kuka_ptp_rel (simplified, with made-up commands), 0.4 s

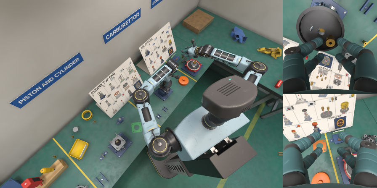R joints 71 78 -79 104 -120 40 -57, 602 -379 252, 74 7 -67, 9 -100 0, 32, tips 19 -24 131, 19 24 131, -19 24 131, -19 -24 131. L joints 81 -6 -87 68 -106 93 -147, 467 -89 192, 8 9 -99, -75 66 0, 25, tips 19 21 131, 19 -21 131, -19 -20 131, -19 20 131. Torso joints 793. Base. Camera 56 337 1144, 38 -22 -90, -49 -87 0

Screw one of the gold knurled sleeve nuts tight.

R: GRIP(32.2)
L: PTP_REL {A1 -2.04, A2 -0.97, A3 3.01, A4 -2.39, A5 1.39, A6 4.24, A7 44.35}
L: GRIP(25.4)
